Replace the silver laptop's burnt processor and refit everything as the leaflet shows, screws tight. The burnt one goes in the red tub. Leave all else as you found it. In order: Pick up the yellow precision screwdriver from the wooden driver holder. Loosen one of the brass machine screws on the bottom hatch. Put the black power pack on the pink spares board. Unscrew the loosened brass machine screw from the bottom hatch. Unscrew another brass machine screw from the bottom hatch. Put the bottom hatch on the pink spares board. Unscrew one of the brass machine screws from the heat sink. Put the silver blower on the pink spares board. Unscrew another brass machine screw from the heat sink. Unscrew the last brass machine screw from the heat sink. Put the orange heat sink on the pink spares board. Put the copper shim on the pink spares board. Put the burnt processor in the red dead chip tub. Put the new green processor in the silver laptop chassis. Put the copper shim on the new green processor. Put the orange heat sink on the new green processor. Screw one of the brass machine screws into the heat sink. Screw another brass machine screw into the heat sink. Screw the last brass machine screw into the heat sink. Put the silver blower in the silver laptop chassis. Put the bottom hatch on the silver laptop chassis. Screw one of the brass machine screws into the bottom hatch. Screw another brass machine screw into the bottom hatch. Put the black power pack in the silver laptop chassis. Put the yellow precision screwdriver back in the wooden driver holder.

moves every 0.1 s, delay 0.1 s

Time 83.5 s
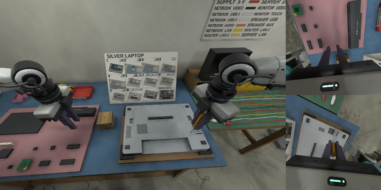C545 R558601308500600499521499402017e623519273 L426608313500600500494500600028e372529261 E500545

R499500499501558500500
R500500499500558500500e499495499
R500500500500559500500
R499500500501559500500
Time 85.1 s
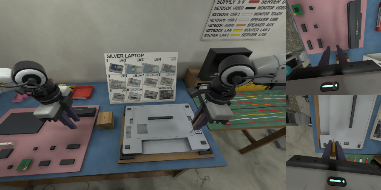C545 R558602308500600500506500600017e620512273 L426608313500600500494500600028e372530261 E500545

R500505500500477500500
R500504500500454500500
R500505500500443500500
R501505500500441500500e502506501
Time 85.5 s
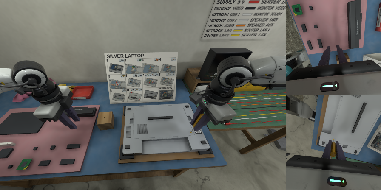C545 R558603308500600500471500596017e620512274 L426608313500600500494500600028e372530262 E500545

R501505500500441500500e502504500
R501505500500440501500e503506499
R501505501500440501500e503507499
R501505501500441501500e504508499
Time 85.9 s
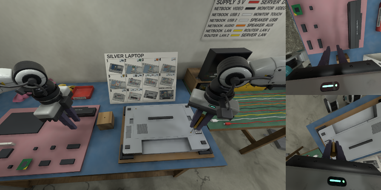C545 R558603308501600499407501537017e620514274 L426609313500600500494500600028e372530262 E500545

R501505501500441501500e504507499
R501505501500440501500e503506499
R501505501501440501500e502506499
R500505501500440501500e502506500
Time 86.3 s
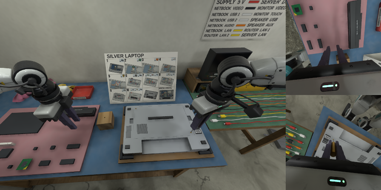C545 R558603308501600499412500452017e621515274 L426608313500600500494500600028e372529262 E500545

R500505502500441501500e501506501
R500505501500441501500e502506500
R500505501500440501500e502506500
R500505501500440501500e502506500
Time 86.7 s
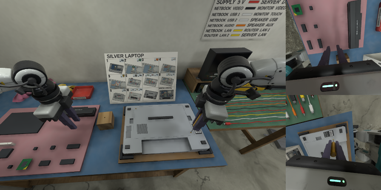C545 R559603308501600500481500402017e622517274 L426608313500600500494500600028e372530262 E500545

R499505501500441501500e502506500
R499505501500441501500e501505500
R499505501499440501500e501505501
R499505501499440501500e501505501
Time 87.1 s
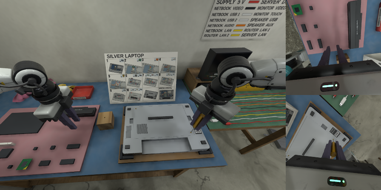C545 R558603309501600500564500423017e622518274 L426608313500600500494500600028e372529262 E500545

R499505500500440501500e501505500
R499505500500440501500e501505500
R499505500500441500500e501505501
R499505500499441500500e502505501
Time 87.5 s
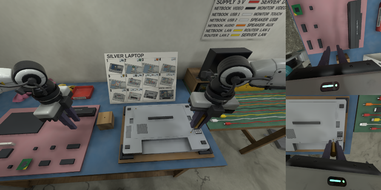C545 R558603309501600500600499502017e622519274 L426608313500600500494500600028e372530262 E500545

R499505500499440501500e502505500
R500505500500444501500e500504500
R500505499500465500500
R500505500500487500500
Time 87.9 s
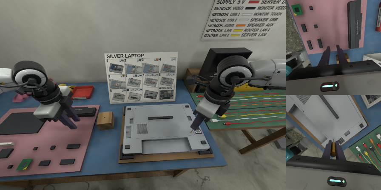C545 R558603309500600500567500574017e623521274 L426608313500600500494500600028e372530262 E500545

hold
hold
hold
R500500500
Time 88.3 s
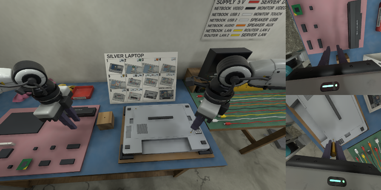C545 R558603309500600500564500577017e623521274 L426608313500600500494500600028e372530262 E500545

R500495500500504500500
R500494500501524500500
R501497500501546500500
R501499501500557500500e500496499
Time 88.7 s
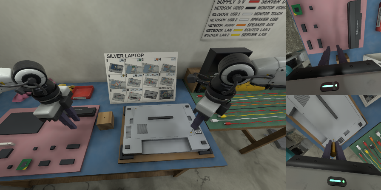C545 R558601308500600500581500559017e623520274 L426608313500600500494500600028e372529261 E500545

R501500501500559500500
R500500500500558500500e500495499
R500500499500558500500
R501500500500559500500
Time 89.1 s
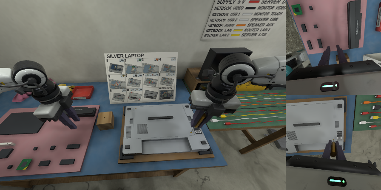C545 R558601309500600500599500486017e623519273 L426608313500600500494500600028e372529261 E500545

R501500500500559500500e499495499
R500500499500558501500
R500500499501558500500
R500500500500559500500e500497499
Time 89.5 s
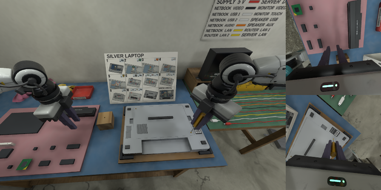C545 R558601308500600500542500409017e622517273 L426608313500600500494500600028e372529261 E500545

R500500500500559500500
R500500499500559500500e499495499
R500500499500558500500
R500500499501558500500
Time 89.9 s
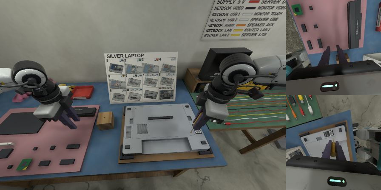C545 R558601308500600500455500410017e622516273 L426608313500600500494500600028e372530261 E500545

R500500499500559500500e497494500
R499500500500559500500
R499500500500559500500
R500500500500559500500e496495501
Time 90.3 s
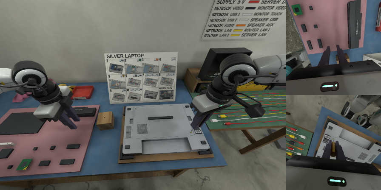C545 R558601308500600500405500467017e621514273 L426608313500600500494500600028e372530261 E500545

R499500500500558500500
R499500500500558499500
R499500500500559499500e502504501
R500500501500559500500
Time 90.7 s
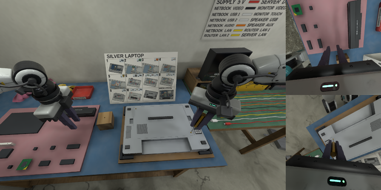C545 R558602308500600500421500562017e620512273 L426609313500600500494500600028e372530261 E500545

R500500501500559500500
R500501501500559500500e497494500
R500502501500554500500
R500503500500534500500
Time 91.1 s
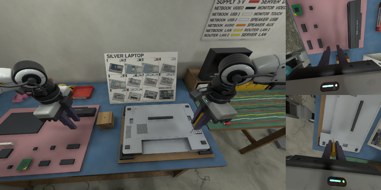C545 R558602308500600500498500600017e620512273 L426608313500600500494500600028e372529261 E500545

R500505499500508500500
R500506499500477500500
R500505500500453500500
R500505500500443500500e501505502
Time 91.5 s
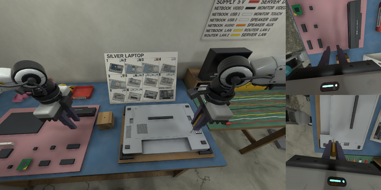C545 R558603308500600500493500600017e620512274 L426608313500600500494500600028e372530262 E500545

R501505500500441500500e501505501
R501505500500441500500e502505500
R501505500500441501500e503506499
R501505501500440501500e503506499
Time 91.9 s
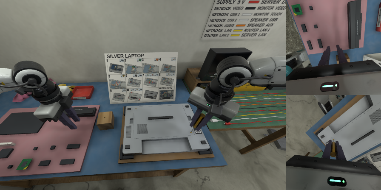C545 R558603308501600499419501558017e621514274 L426608313500600500494500600028e373530262 E500545

R501505501500440501500e503506499
R501505501500440501500e503506499
R501505501501440501500e503506499
R500505501501441501500e503506499
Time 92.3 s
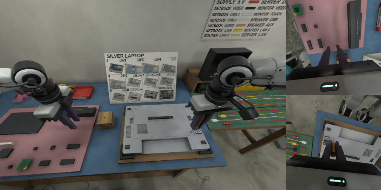C545 R558603308501600499404500473017e621515274 L426608313500600500494500600028e372530262 E500545

R500505502500441501500e502506500
R500505502500440501500e503506499
R500505502500440501500e503506499
R500505501500440501500e502506500
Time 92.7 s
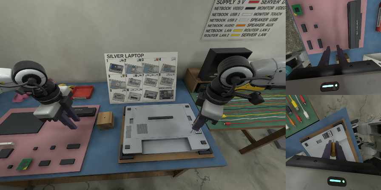C545 R559603308501600499450500413017e622517274 L426608313500600500494500600028e372530262 E500545

R499505501500441501500e502506500
R499505501500441501500e502505500
R499505501500440501500e501505500
R499505501499440501500e502505500
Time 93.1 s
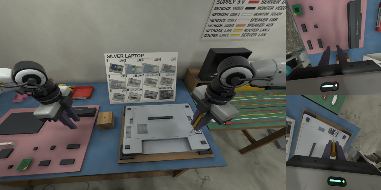C545 R558603308501600500545500411017e622519274 L426608313500600500494500600028e372530262 E500545

R499505501499440501500e502505500
R499505500500440501500e500506501
R499505500500441501500e501504500
R499505500500441500500
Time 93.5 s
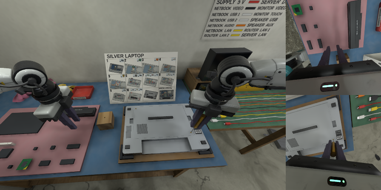C545 R558603309501600500598499479017e623520274 L426608313500600500494500600028e372530262 E500545

R499505500499440500500
R499505500499440500500
R500505500500444501500e500503500
R500505500500465501500
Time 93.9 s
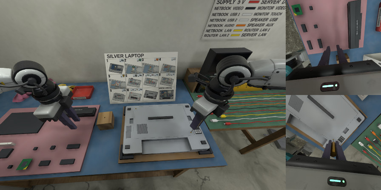C545 R558603309501600500578500562017e623521275 L426608313500600500494500600028e372530262 E500545

R500505500500487500500
hold
hold
R501500500
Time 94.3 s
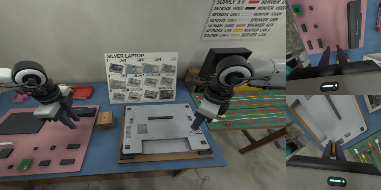C545 R558603309501600500564500577017e623521275 L426608313500600500494500600028e372530262 E500545

R501495500500504501500
R500494500500524500500
R500497500500546500500
R500499501501557500500e499495499
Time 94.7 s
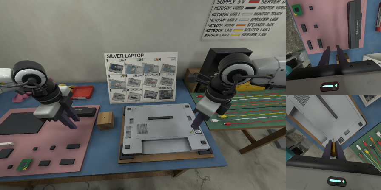C545 R558601308500600500581500559017e623521274 L426608313500600500494500600028e372530261 E500545

R501500501500559500500
R501500500500558500500
R501500499500558500500e498496500
R500500499500558500500
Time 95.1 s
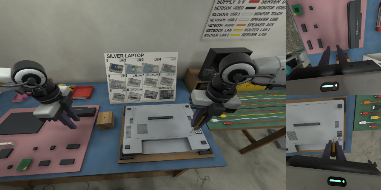C545 R558601309500600500597500475017e623520273 L426608313500600500494500600028e372529261 E500545

R500500500500559500500
R500500500500559500500e500496499
R500500500500558500500
R500500499501558500500
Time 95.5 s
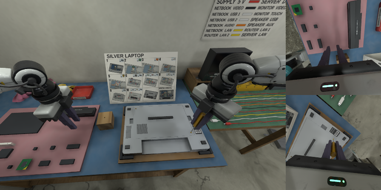C545 R558601308500600500542500409017e622518273 L426608313500600500494500600028e372529261 E500545

R501500499501559500500e500496498
R501500499500559500500
R499500499500558500500
R499500500500558500500e498495500
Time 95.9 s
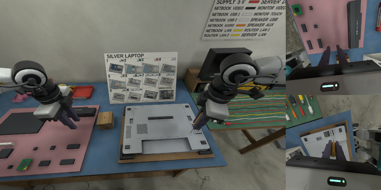C545 R558601308500600500456500410017e622516273 L426608313500600500494500600028e372529261 E500545

R499500500500559500500
R500500500500559500500
R500500499500559500500e497494500
R499500500501559500500
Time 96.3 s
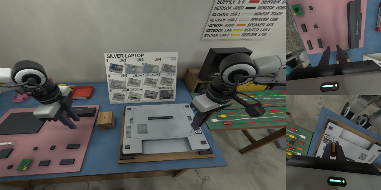C545 R558601308500600500403500478017e622515273 L426608313500600500494500600028e372529261 E500545

R499500500501558499500
R500500500500558500500e496494501
R500499501500559500500
R499499501500559500500e500502501
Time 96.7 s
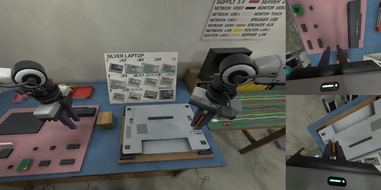C545 R558601308500600500421500561017e621512273 L426608313500600500494500600028e372530261 E500545

R499500500500558500500
R500502500500558500500
R500503501500555500500
R500504501500534500500
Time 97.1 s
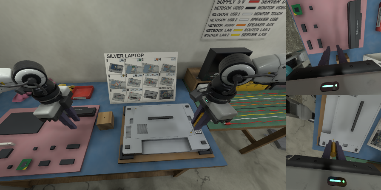C545 R558602308500600500497500600017e620512273 L426608313500600500494500600028e372529261 E500545

R500505500500508500500
R500505500500478500500
R500504500500454500500
R501505500500443500500e502505500
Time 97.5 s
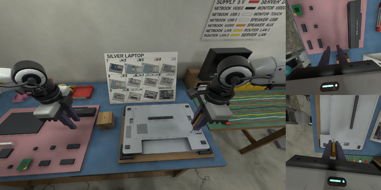C545 R558603308500600500502500600017e620513274 L426608313500600500494500600028e372530261 E500545

R501505500500440501500e502504499
R501505500500440501500e503505499
R501505500500441500500e502507501
R501505500501441500500e502506500
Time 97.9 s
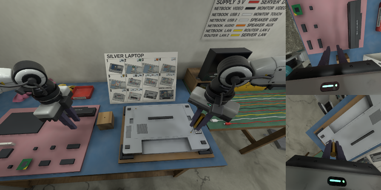C545 R558603308500600499418501558017e621515274 L426608313500600500494500600028e372530262 E500545

R501505501500440501500e503505499
R501505501500440501500e503506499
R501505501500440501500e503506499
R501505501500440501500e503506499
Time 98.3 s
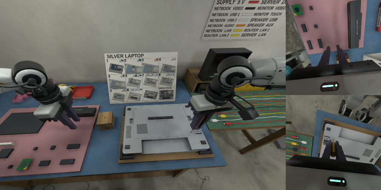C545 R558603308501600499404500473017e621516274 L426608313500600500494500600028e372530262 E500545

R500505501500441501500e502506500
R500505501500441501500e503505499
R500505501500440501500e503506499
R500505501500440501500e501505500
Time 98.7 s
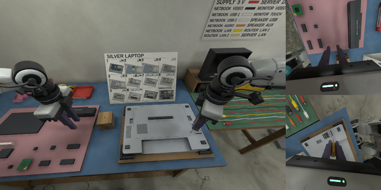C545 R559603308501600500460500408017e622518274 L426608313500600500494500600028e372530262 E500545

R499505501500440501500e502506500
R499505501500440501500e500505501
R499505501500440501500e501504500
R499505501499440501500e501506501
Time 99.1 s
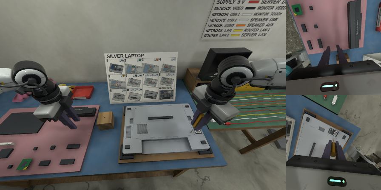C545 R558603308501600500546500411017e622519274 L426608313500600500494500600028e372530262 E500545

R499505501499441501500e501505501
R499505500500441501500e501504500
R499505500500440501500e501504500
R499505500500440501500e499504501
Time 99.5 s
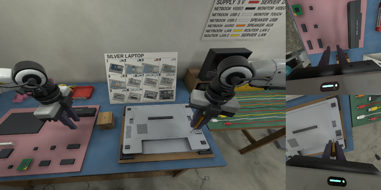C545 R558603309501600500598499479017e623520274 L426609313500600500494500600028e372530262 E500545

R499505500499440500500
R499505500500440500500
R500505499500445501500
R500505500500465501500
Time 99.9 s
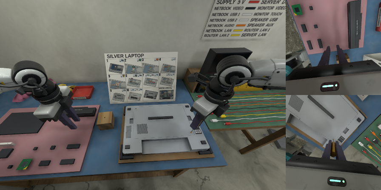C545 R558603309501600500578500562017e623521274 L426608313500600500494500600028e373530262 E500545

R500505500500487500500
hold
hold
R500500500
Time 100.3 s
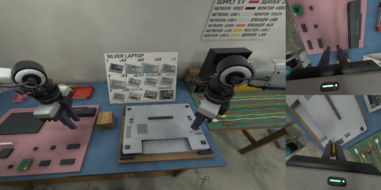C545 R558603309501600500564500577017e623522274 L426608313500600500494500600028e373530262 E500545

R500495500500503500500e501495498
R500494500500524500500e500493498
R500497500500546500500e500495499
R501500501500556500500
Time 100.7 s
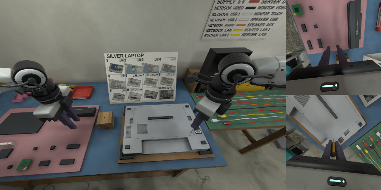C545 R558601308500600500581500559017e623521274 L426608313500600500494500600028e372529261 E500545

R501500501500559500500
R501500500500559500500e499496499
R500500500500558500500
R500500500500558500500
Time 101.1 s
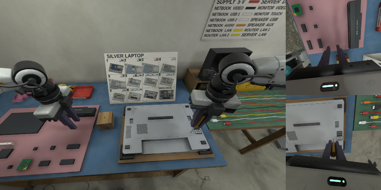C545 R558601309500600500597500475017e623520273 L426608313500600500494500600028e372529261 E500545

R501500499500559500500e499495499
R501500499501559500500
R500499499501558500500
R500500499500558500500
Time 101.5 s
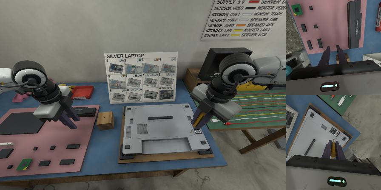C545 R558601308500600500542500409017e623518273 L426608313500600500494500600028e372530261 E500545

R500500499500559500500e498495500
R500500500500559500500
R500500500500558500500
R500500499500558500500e499495499
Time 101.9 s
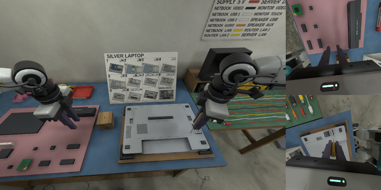C545 R558601308500600500456500410017e622517273 L426608313500600500494500600028e372530261 E500545

R500500499501559500500
R499500500501559500500
R499500500500559500500e497495501
R499500500500558500500
